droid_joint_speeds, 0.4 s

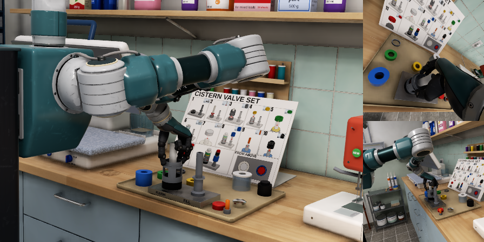R joints 103 25 -114 120 -126 82 -63, 490 -9 108, 1 1 -100, 97 -26 1, 46, tips 15 14 124, 24 74 125, 6 75 125, -9 40 63, -21 39 57. Torso joints 759. Base. Camera -618 -881 469, 78 60 -17, 61 -79 4

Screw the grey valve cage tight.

[-0.05, -0.52, 0.06, -0.72, 1.05, 0.73, 1.54, 0.68, 0.001, 0.002, 0.000, 0.000, -0.003, 0.000, 0.002, -0.005, 0.002, 0.000, 0.000, -0.011, -0.001, 0.002, -0.008, 0.002, 0.000, 0.000, 0.000]
